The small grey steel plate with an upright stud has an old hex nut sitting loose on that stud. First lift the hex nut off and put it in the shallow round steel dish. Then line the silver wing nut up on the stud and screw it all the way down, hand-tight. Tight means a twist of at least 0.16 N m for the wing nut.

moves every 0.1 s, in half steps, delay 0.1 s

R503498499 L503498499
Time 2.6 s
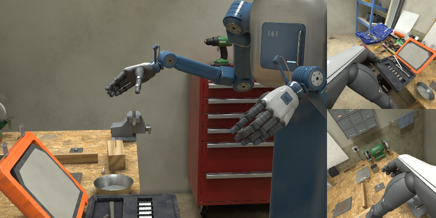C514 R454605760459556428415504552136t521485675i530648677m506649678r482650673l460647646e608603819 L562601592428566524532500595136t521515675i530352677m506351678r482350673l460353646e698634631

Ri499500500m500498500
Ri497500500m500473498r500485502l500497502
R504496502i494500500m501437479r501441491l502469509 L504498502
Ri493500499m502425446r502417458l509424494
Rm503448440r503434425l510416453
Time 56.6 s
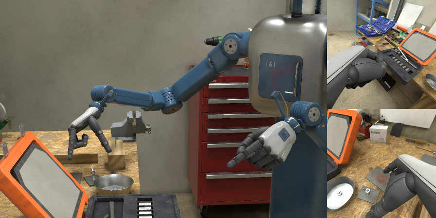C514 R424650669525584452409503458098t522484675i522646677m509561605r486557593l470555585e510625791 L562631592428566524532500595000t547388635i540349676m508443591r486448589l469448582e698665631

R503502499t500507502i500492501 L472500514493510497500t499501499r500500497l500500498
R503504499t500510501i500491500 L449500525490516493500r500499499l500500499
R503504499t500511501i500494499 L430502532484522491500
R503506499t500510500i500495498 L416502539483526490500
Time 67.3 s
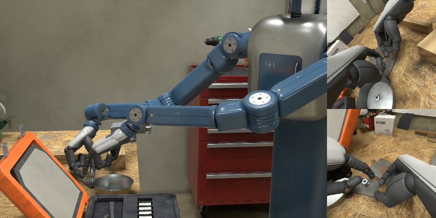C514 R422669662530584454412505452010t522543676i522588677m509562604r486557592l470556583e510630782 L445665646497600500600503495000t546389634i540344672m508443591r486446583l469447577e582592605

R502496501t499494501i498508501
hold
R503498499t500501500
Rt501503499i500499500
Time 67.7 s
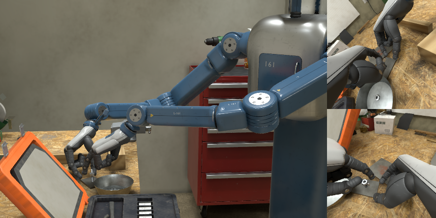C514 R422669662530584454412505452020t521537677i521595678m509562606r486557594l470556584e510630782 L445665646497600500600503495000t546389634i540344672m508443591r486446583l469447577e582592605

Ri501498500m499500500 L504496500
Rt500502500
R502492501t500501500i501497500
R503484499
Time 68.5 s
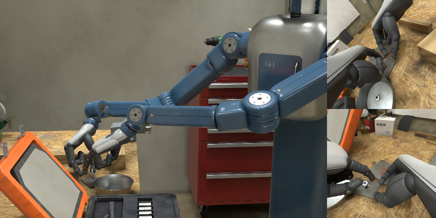C514 R422666662529584455413504451014t521541677i522591678m508562605r486557594l470556584e509629783 L445665646497600500600503495000t546389634i540344672m508443591r486446583l469447577e582592605

R509498489497496501500t500501500i500499500m501500500r499500500
R509504489499496502500t500502500i500498500
R506504492t501507498i502493498m500500497r500501497l501500498
Rt500500501i500501500m499500500r501500500l501500500
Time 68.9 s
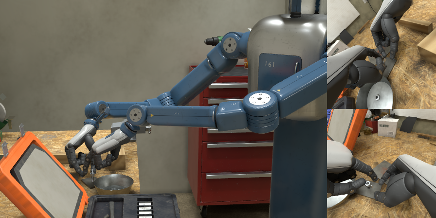C514 R423666660530584455414503448010t522544676i522588678m509561605r486557594l469556584e509630782 L445665646497600500600503495000t546389634i540344672m508443591r486446583l469447577e582592605

Rt499498501m499500501r500500501
Rt499496501m500500502
Rm500500501l500500501
hold
Rm499500500
R503500503
R502504505i500501500
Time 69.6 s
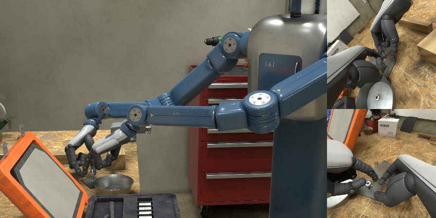C514 R423667660530584455414503449011t521543677i522589678m508562606r486557594l470556585e510630781 L445665646497600500600503495000t546389634i540344672m508443591r486446583l469447577e582592605

R503506503
R502506501i500501500
Ri500501500m499500500
hold
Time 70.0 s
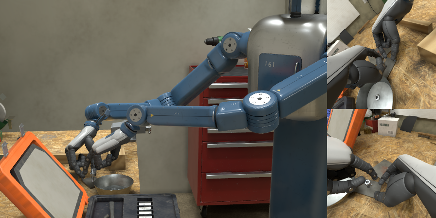C514 R423668660530584454414503449011t521543677i523589678m508562606r486557594l470556585e510630781 L445665646497600500600503495000t546389634i540344672m508443591r486446583l469447577e582592605

hold
R504500502m499500500
R504506502
R504510500i500502501
R504514500t499501500m500500499
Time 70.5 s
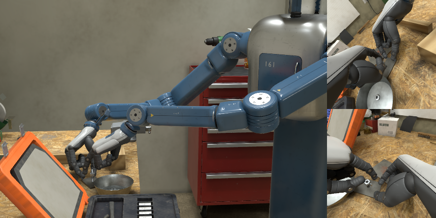C514 R423669660530584454414502449011t522543677i524589678m507562606r486557594l470556585e510630781 L446665646497600500600503495000t546389634i540344672m508443591r486446583l469447577e582592605

R505516498t499506499i500497499m500500497r500500498l500500498 L502498501
R505518498t499510498i500493498m501499495r500500496l501500496
Rt499507498i500495498m501500495r500500496l501501496
Rt497503499i499499500m501500495r500500496l501501496
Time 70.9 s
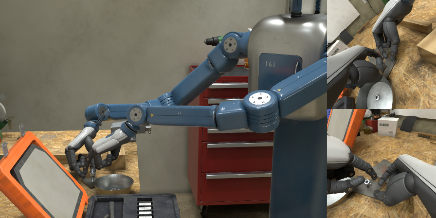C514 R423669660530584454414502449004t525548676i524584676m508562602r486557591l470556582e510631781 L446665647497600500600503495000t546389634i540344672m508443591r486446583l469447577e581592605

Rt497499500i499503501m500500496r500500496l501501497
R507514499t497500500i499502501m500500496r500501496l500501497
Ri498503501m501500496r500501497l500501497
Rt497499500i498504501
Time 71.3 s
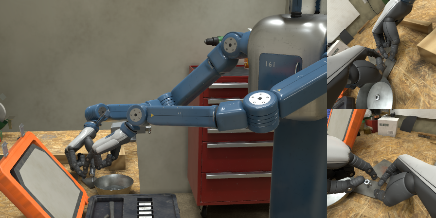C514 R423669660530584454414502449003t525548675i524582676m509563596r486558586l469558577e510631781 L445665646497600500600503495000t546389634i540344672m508443591r486446583l469447577e581592605

Rt497496501i498506502m500500501r500500501l501499501
Rt497492501i498510502m500501505r500498504l500499502
Rt497490501i498512502m500502506r500497505l501497505
Rt497489501i498514502m500502505r500500503l501497505
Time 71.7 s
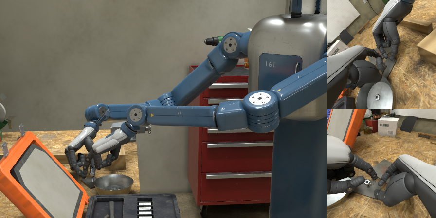C514 R423669660530584454414502449006t524546675i523583676m509563600r486555589l469556579e510631781 L445665646497600500600503495000t546389634i540344672m508443591r486446583l469447577e581592605

Rt496489502i497516503m500500503r500500503
Rt495490502i497516503m500499502r500501502l500500502
Rt495490502i497517504m500499502r500501502
Rt495491501i497517503r500501502l500501501
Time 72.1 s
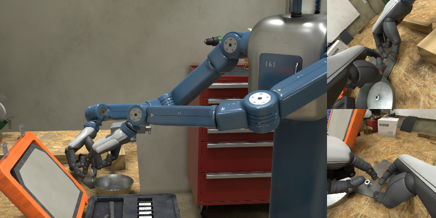C514 R423669660530584454414502449015t524539676i523589676m509563603r486556592l470554583e510631781 L446665646497600500600503495000t546389634i540344672m508443591r486446583l469447577e581592605

Rt494492501i496517503m500499502l500501501
Rt498498500i496517503
R504518500t502504500i496518503
Ri496519503
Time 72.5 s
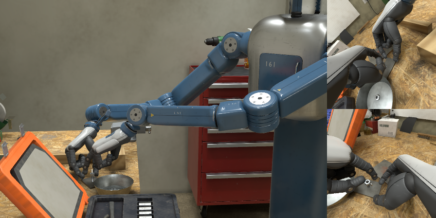C514 R423669660529584453414501449021t520534677i522590677m509562605r486557593l469555584e511631781 L446665647497600500600503495000t546389634i540344672m508443591r486446583l469447577e581592605

Rt502504500i496520503
Ri495521503
Ri495521503
Ri495522503
R504518500i495522503
R504512500i495522502
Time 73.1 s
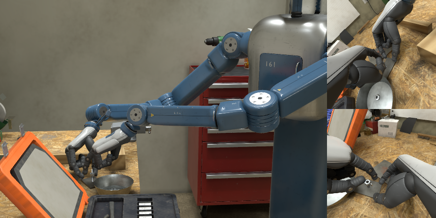C514 R423668660529584453414501449018t521538677i522593678m509562605r486557593l469555584e511631781 L446665647497600500600503495000t546389634i540344672m508443591r486446583l469447577e581592605

R504506500i495522502
R503498497i498506500
R501492498t500504500i500498500
R501492498t500503499i502490498
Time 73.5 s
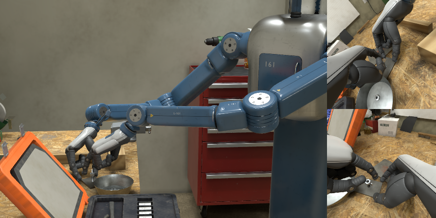C514 R423669660530584454414502449023t521539677i519604680m509562605r486557593l469555584e510631781 L445665646497600500600503495000t546389634i540344672m508443591r486446583l469447577e581592605

Rt501515496i504476495m500499497r499501498l501501498
Rt502527492i505468491m500499495r500500496l501501496
Rt503534489i505464488r500500496
Rm500500495r500500496l501501496
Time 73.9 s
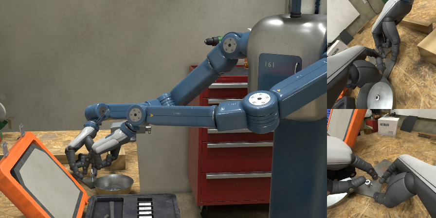C514 R423668660530584455414503449018t521539677i521596678m509561601r486557590l470556581e510630781 L445665646497600500600503495000t546389634i540344672m508443591r486446583l469447577e582592605

Rm500500495r500500496l501501497
Rt503535488i506467488m500500496r500501496l501501497
Rt503533489i505468489m500500496r500501496l500501497
Rt503532490i505469490m500500496r500501496l500501497
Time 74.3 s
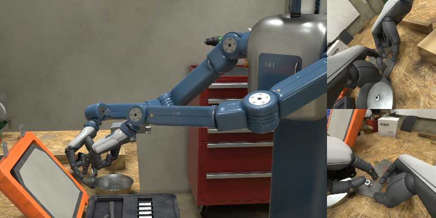C514 R423668660530584455414503449018t521539677i521595678m510562596r486558586l470557577e510630781 L445665646497600500600503495000t546389634i540344672m508443591r486446583l469447577e582592605

Ri505470490m500500496r499501496l500501497
Rt503531490m500501496r499501497l500501497
Rt503530490i505471490r499502498
Rt503529491i505471491
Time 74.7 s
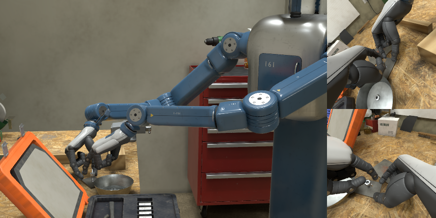C514 R423668660530584455414503449018t521539677i521595678m510562590r486559581l469559573e510630781 L445665646497600500600503495000t546389634i540344672m508443591r486446583l469447577e582592605

Rt502521494i503479494m499500504r500500502l501499502
Rt501507498i501492498m499498510r500499505l501499505
Rt500499499i499500499m499499513r500498511l501497510
Rt500498499m500500509
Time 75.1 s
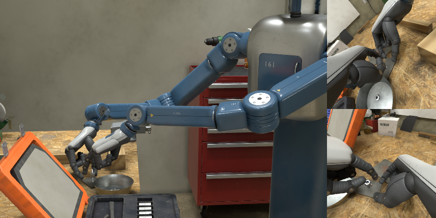C514 R423668660530584455414503449018t521539677i522596678m509560600r486558587l470557579e510630781 L445665646497600500600503495000t546389634i540344672m508443591r486446583l469447577e582592605

Rt500498500m500502505r500501505l500499505
R502496501m500501503r500500503l500500502
R502492501
R502490501
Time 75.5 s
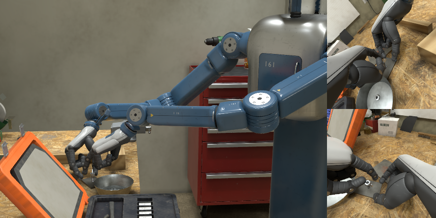C514 R423668660530584455414503449021t521537677i521596678m509562605r486558593l469556584e510630781 L445665646497600500600503495000t546389634i540344672m508443591r486446583l469447577e582592605

R504488502t500501500
R504490502
hold
hold
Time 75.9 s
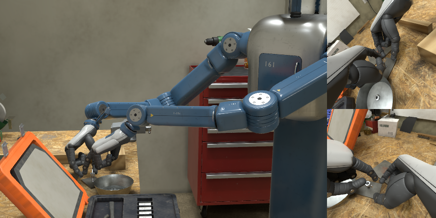C514 R423666660530584455414503449020t521538677i521596678m509562605r486557594l470556584e509630782 L445665646497600500600503495000t546389634i540344672m508443591r486446583l469447577e582592605

Rt500502500
Rt500505500i500496500
hold
Rt500504500i500496500
Ri500496500
Rt501507498i501493498m500500499r500500499l501500499
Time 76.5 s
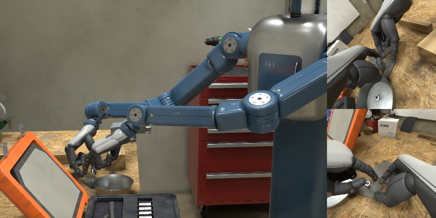C514 R423667660530584455414503449012t522543677i522592678m509562605r486557594l470556584e509630782 L445665646497600500600503495000t546389634i540344672m508443591r486446583l469447577e582592605

Rt500501500i500499500m500500501r500499500l501500501
Rt500502500i500498500m500500501l500500501
Rt500511497i501489497m500500497r500500497l500500498
Rt499498500i499501500m500501500r500501500l500499500
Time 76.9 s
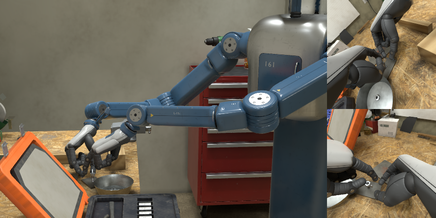C514 R423667660530584455414503449007t522546676i522588677m509561605r486557594l470556585e509630782 L445665646497600500600503495000t546389634i540344672m508443591r486446583l469447577e582592605

Ri499504501m500500501r500500501l500500501
Rr500500502
hold
Rm499500500
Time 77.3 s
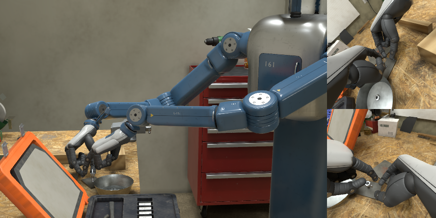C514 R423667660530584455414503449010t521544676i522588678m509562606r486557594l469556585e509630782 L445665646497600500600503495000t546389634i540344672m508443591r486446583l469447577e582592605

hold
R503498499
R500504500i500501501
R500512500
R502518501
R502520501i501500500m499500500
